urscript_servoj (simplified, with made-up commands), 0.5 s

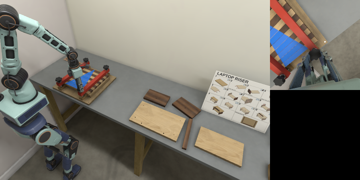R joints 57 12 24 133 -8 36 -3, 305 -195 130, 0 0 -100, -41 -91 0, 42. Torso joints 403. Base. Camera -328 -990 991, 64 35 -68, 49 -87 2
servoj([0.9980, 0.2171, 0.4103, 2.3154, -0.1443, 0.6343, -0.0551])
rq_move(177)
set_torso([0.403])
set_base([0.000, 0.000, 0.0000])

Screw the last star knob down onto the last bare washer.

servoj([0.7834, 0.2025, 0.1736, 2.3200, -0.0568, 0.6235, 1.0446])
rq_move(195)
